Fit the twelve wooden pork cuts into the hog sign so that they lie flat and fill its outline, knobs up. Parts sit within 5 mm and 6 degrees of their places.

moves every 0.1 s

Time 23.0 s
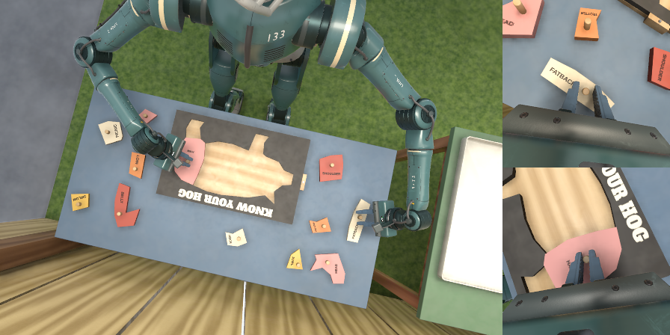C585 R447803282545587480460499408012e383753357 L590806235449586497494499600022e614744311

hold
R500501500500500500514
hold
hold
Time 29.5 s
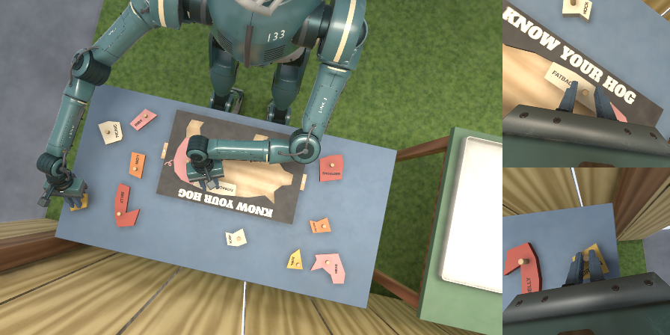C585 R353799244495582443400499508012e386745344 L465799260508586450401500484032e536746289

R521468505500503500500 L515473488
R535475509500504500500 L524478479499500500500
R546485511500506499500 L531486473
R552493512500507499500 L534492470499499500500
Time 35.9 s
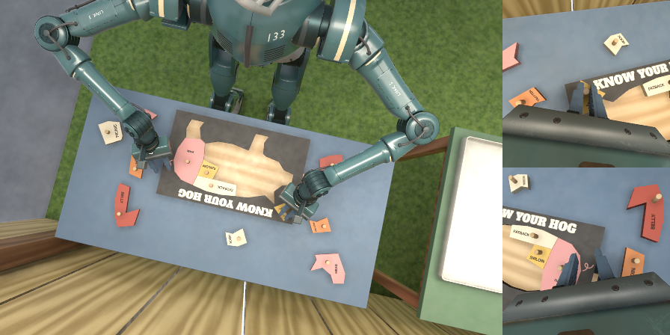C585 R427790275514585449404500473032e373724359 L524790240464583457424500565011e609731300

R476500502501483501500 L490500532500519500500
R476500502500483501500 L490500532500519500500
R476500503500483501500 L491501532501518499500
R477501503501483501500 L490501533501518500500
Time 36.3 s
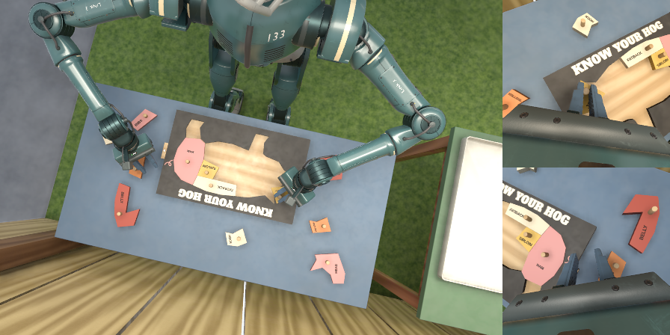C585 R417790275524585454412500453032e371721365 L521791253455583468442500581011e612730303

R477502502501483501500 L490500533500518500500e504495503
R477503503501483501500 L490502532500518500500
R477504503501483500500 L490505531500518500500
R479507502500484500500 L491510530501516500500
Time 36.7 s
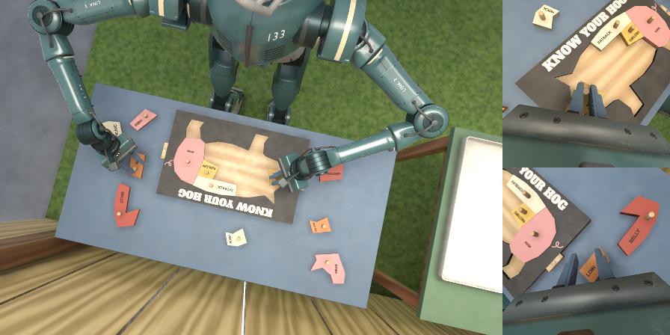C585 R406791277535586464428500430032e370721367 L516792269447583483469501595011e613729304

R482509502500486501500 L493514526501514500500
R486511502500489501500 L495517518500511500500
R490513501500493501500 L496518511500507500500
R495511501500496501500 L498514506
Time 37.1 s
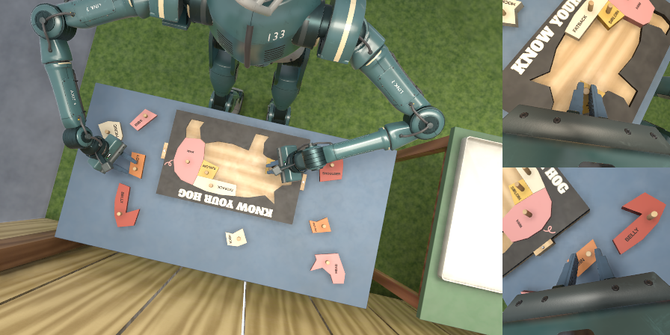C585 R399796277540586470441499419032e371724365 L513799277445583492486500599011e612732303

R498507500 L500508502
L501504500500500500500
hold
L500500500
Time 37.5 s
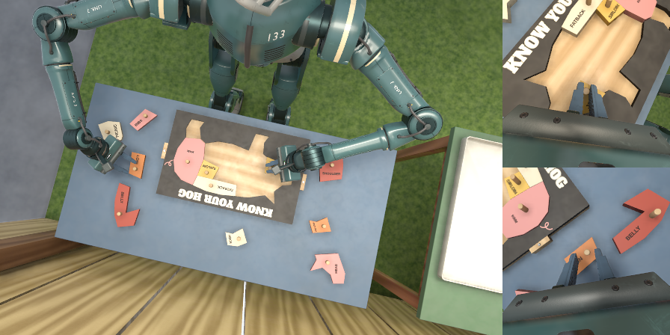C585 R399798277540587470442499419032e371724364 L513801278445583493486500599011e612733304

hold
hold
R502506499 L498501500
R504513497 L497503500
R505516496e503504489 L498504500
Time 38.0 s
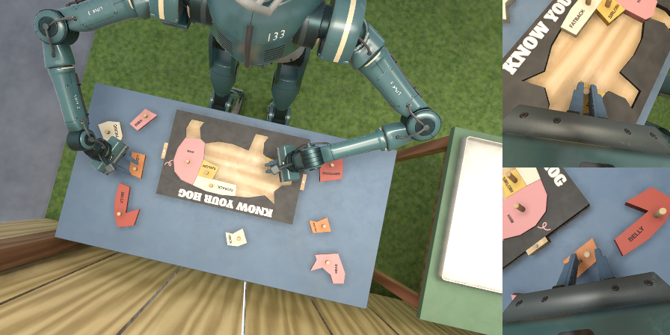C585 R400800277540587470442499418032e372726363 L512801278445583493486500599011e611734303

R505514496 L500504500
R504510497 L500504500
R502508499 L500503500
hold
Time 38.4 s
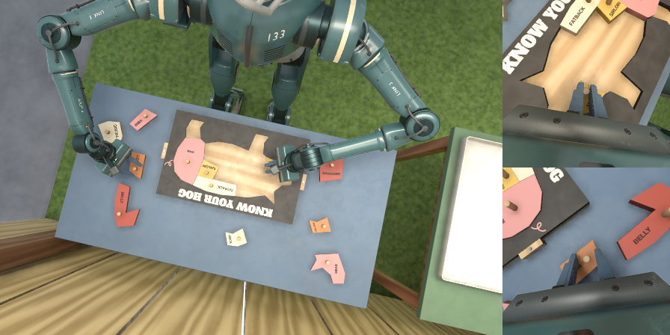C585 R401806275540587470442499419032e373727360 L512803278445583493486500599011e611734303

hold
hold
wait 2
R500500500500500500475 L501503502
L503505503
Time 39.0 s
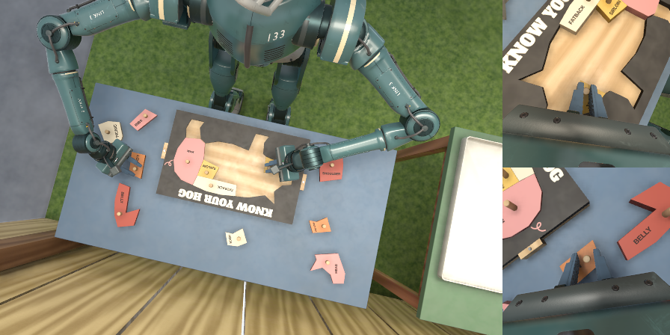C585 R401806275540587470442499419023e373727360 L513804278445583493486500599011e611734303

hold
L501501500500501500514
hold
hold
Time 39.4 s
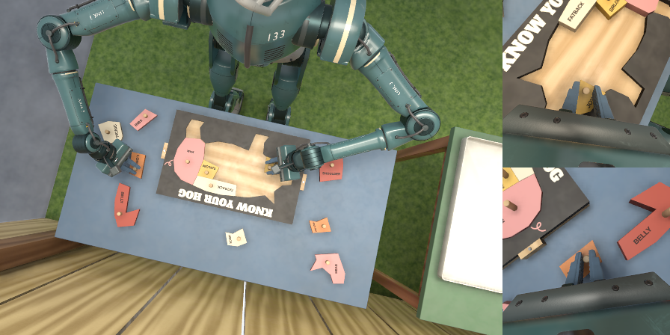C585 R401806275540587470442499419012e373727360 L513805278445583493487500599025e612735304

hold
R500499500 L499498500500499500506
R501493500 L500491499500498500500
R502486500500501499500 L502482498500496500500
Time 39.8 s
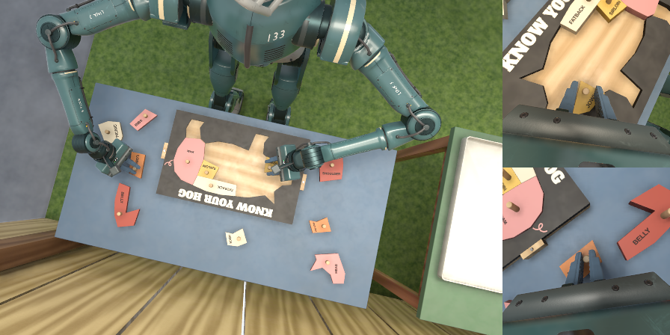C585 R402804275540587470442499419012e372727360 L513802278445583492485500599031e612734304

R505478499500504499500 L506478496500492500500
R510473499500507500500 L509479493500487499500
R516476498501510500500 L511483491500484499500
R520482498500512500500 L512488491500482499500e507493505
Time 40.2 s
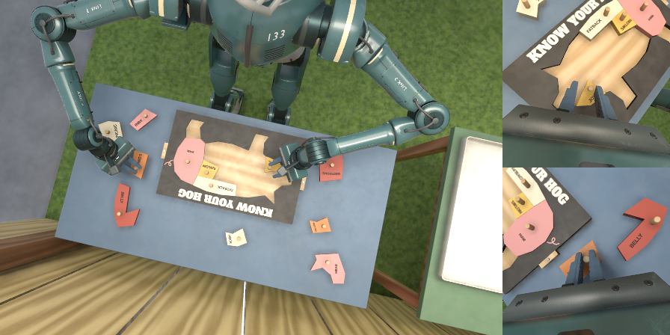C585 R406794275537587467434499425012e371723363 L517794276448584483468500595031e615731306

R522487498500513500500 L513493492501481499500
R521492498500514500500 L513494493501481499500
R521496497500514500500 L513496494500482499500
R522498497500514499500e502495491 L514497494500481499500
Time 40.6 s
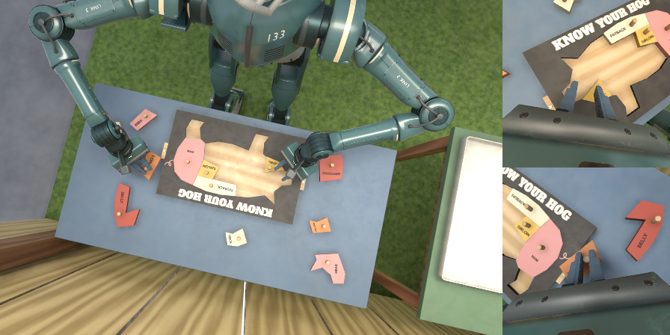C585 R416790274529587459419499442012e371721362 L523791272458585468440500580031e617730309

R522499498501514499500 L514498494501481499500
R521499498501514500500 L514499495501481499500
R521500498500514500500 L514500496501481499500
R521500498500514500500 L514500497501482500500
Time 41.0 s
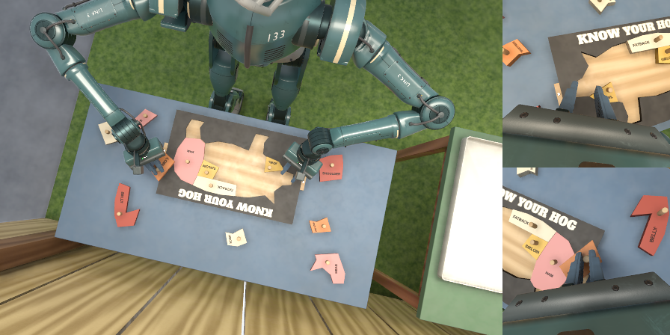C585 R425790273521587455410500457012e373720357 L529791270468586460422500563031e618730310

R522500499500514500500 L514500498501482500500
R522500499500514500500 L515500498501481499500
R521500498500514500500 L515501499501481499500
R521500498500515499500 L515501500500482500500
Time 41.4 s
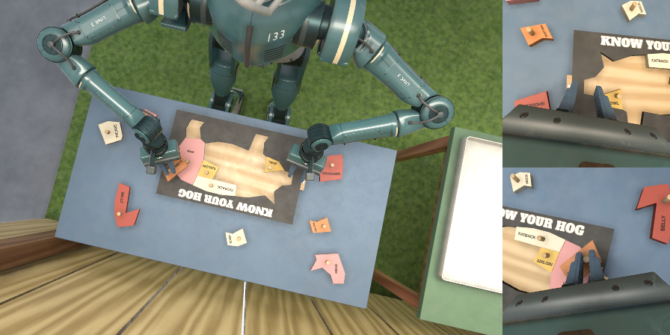C585 R434790273511587452403499477012e376723350 L535791269481587454408500538031e618732311

R521500498500515499500 L515500501500482500500
R521500498500514500500 L516500501501481499500
R521500499500514500500e516505475 L515500502502481499500e499501497
R521500499500514500500 L515500503501482500500e499499498
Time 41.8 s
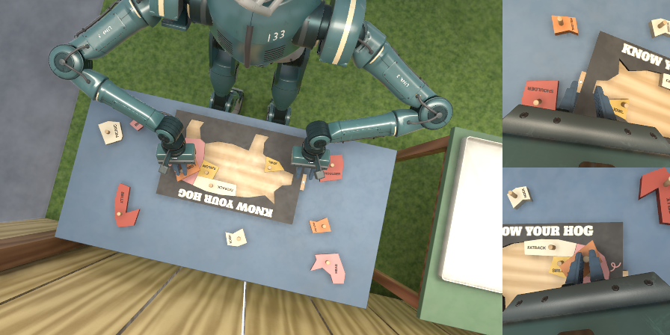C585 R444790272499587450400500501012e382726340 L543791270496587451400500507031e618733310

R521500499500514500500 L516500504501482500500
R522500498500514500500 L517500504501481500500
R522500498500513500500 L516501505501481500500
R521500499500513500500 L516501506501481500500
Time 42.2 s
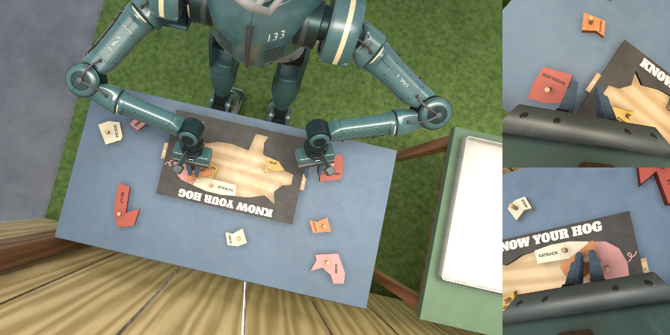C585 R453790271491587451402500519012e391730329 L549791272508588453402500483031e618733310

R521500499500514500500 L517501506501482500500
R521500499500514500500 L517501507501482500500
R522501499501514500500 L517502508501481500500
R522503499501514500500e529506481 L517503509501481500500
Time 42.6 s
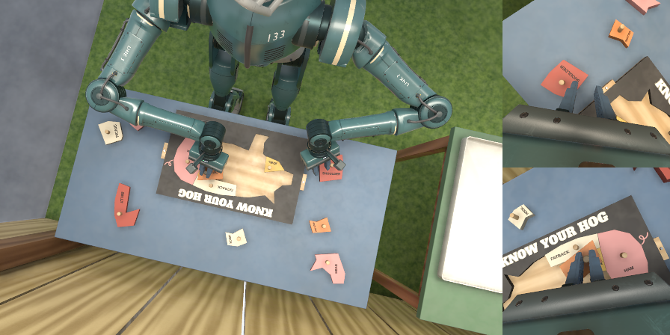C585 R463791271479587456409500542012e402734320 L557792275522589459412500452031e618734311

R521504499500513500500e529505483 L517504509501482500500
R521506499499513500500 L517505509501482501500
R519509500500512500500 L515507510501483501500
R517512500500511500500 L514508509501485500500
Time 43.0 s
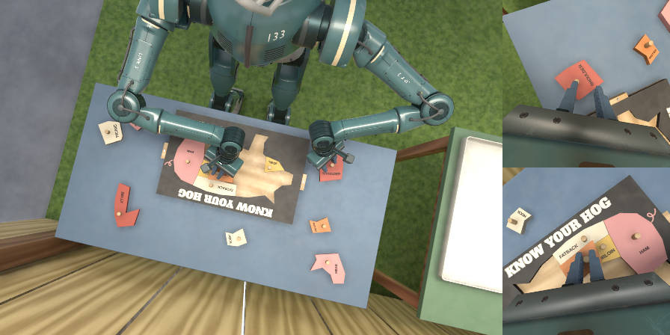C585 R471793271472587460418500557012e415737314 L563794279530589466426500433031e620734313

R512513499500508500500 L511509507500488500500
R507514500500504500500 L508510506500492500500
R503511500500502500500 L505509504500496500500
R501506500 L502507502500498500500
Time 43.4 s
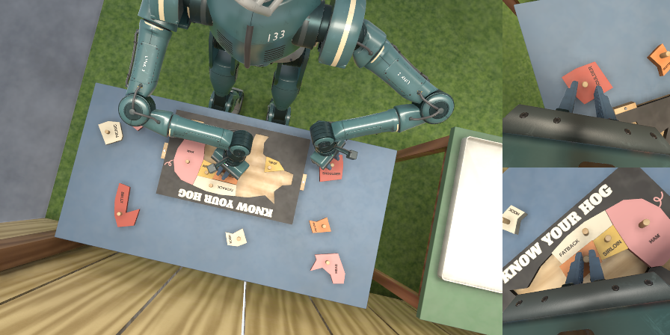C585 R475799270468587462423500564012e421741313 L567798282534589471435500424031e621735315

R501502500
hold
R500500500
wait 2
R501501501 L502506498
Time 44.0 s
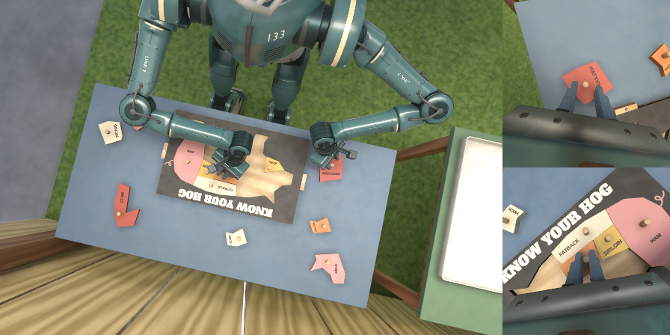C585 R475799271468587462423500564012e421741313 L567799282534589471436499423031e620735315

R502503501 L504513497
R501505501 L506516497
R500505500 L505515496
R500505500 L504511497
